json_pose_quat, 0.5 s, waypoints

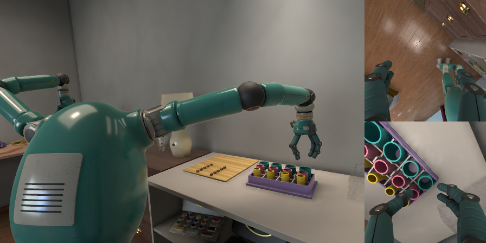R 251 -784 129, 2 -2 -100, 34 -94 2, 48, tips 0 -33 146, 12 32 147, -12 32 147. L 376 379 300, 0 0 -100, 0 -100 0, 126, tips 0 75 145, 12 -74 147, -12 -74 147. Base. Camera -668 -456 404, 98 18 -12, 17 -98 -7
{"right": {"position": [0.251, -0.784, 0.129], "rotation": [0.010, 0.985, 0.173, 0.007], "gripper": 0.048, "thumb": [0.000, -0.033, 0.146], "index": [0.012, 0.032, 0.147], "middle": [-0.012, 0.032, 0.147]}, "left": {"position": [0.376, 0.379, 0.300], "rotation": [0.000, -1.000, -0.001, 0.000], "gripper": 0.126, "thumb": [0.000, 0.075, 0.145], "index": [0.012, -0.074, 0.147], "middle": [-0.012, -0.074, 0.147]}, "base": [0.000, 0.000, 0.000]}

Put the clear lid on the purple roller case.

{"right": {"gripper": 0.049}, "base": [-0.016, -0.022, 0.008]}
